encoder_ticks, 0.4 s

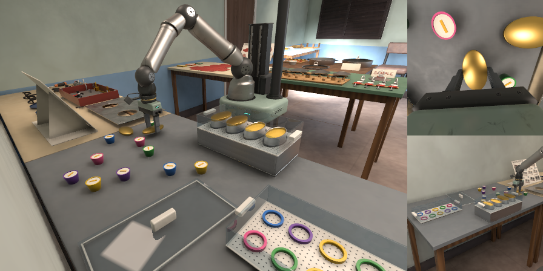R joints 33 44 34 97 -31 48 13, 582 -83 33, 0 0 -100, 2 -100 0, 56. Torso joints 471. Base. Camera 1038 700 405, -63 -64 -43, -70 71 -4
2418,2554,2429,3148,1695,2598,2199,56,471,0,0,2048

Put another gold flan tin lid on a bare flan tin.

2417,2445,2484,3161,1762,2687,2207,52,471,0,0,2048
